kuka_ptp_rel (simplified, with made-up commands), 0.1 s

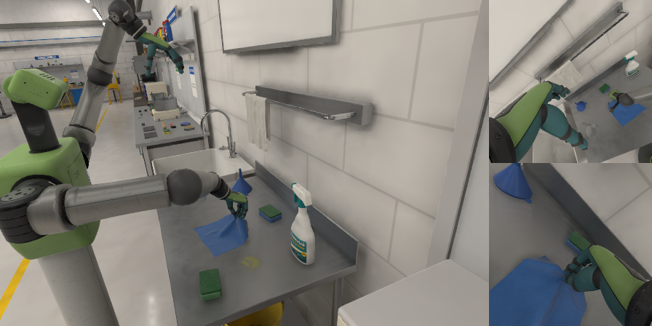R joints 92 9 -115 82 56 -52 78, 610 60 64, 0 -1 -100, 97 25 0, 0, tips 16 41 124, 21 53 126, 6 48 126, -12 47 122, -27 49 109. L joints 154 36 -97 84 110 -102 51, 427 176 651, 0 0 -100, -100 -5 0, 96, tips 15 12 123, 21 -106 124, 4 -106 125, -13 -107 122, -28 -104 102. Camera 367 -900 689, 27 89 -37, 94 -32 -8

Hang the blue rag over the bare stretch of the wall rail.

R: PTP_REL {A1 1.90, A2 0.72, A3 0.49, A4 1.73, A5 -1.07, A6 -1.45, A7 1.85}
